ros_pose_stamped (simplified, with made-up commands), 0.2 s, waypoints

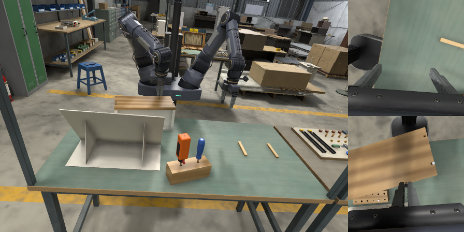R 464 -73 245, -26 0 -97, 1 100 0, 6. L 408 330 202, 0 0 -100, 98 19 0, 104. Base. Camera 1474 -74 682, -87 8 -49, 3 99 11
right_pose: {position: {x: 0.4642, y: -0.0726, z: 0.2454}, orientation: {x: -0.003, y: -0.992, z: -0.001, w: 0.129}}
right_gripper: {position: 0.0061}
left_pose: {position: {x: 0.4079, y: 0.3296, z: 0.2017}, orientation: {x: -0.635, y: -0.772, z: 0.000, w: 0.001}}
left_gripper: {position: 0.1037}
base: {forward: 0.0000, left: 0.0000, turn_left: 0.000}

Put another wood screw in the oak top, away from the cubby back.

right_pose: {position: {x: 0.4197, y: -0.0393, z: 0.2590}, orientation: {x: 0.001, y: -0.992, z: 0.000, w: 0.130}}
right_gripper: {position: 0.0001}
left_pose: {position: {x: 0.4079, y: 0.3294, z: 0.2018}, orientation: {x: -0.635, y: -0.772, z: 0.000, w: 0.000}}
base: {forward: 0.0000, left: -0.0001, turn_left: 0.000}
